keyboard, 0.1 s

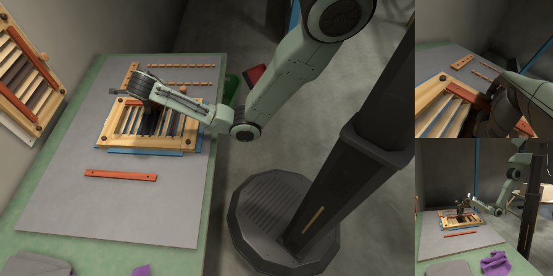R -288 693 677, -19 98 5, 12 -3 99, 18, tips 22 30 129, 23 82 131, 8 53 88, -13 48 79. Base. Camera 746, -8 81 58, 100 10 0

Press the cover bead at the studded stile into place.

> a1 f2 s5 x1
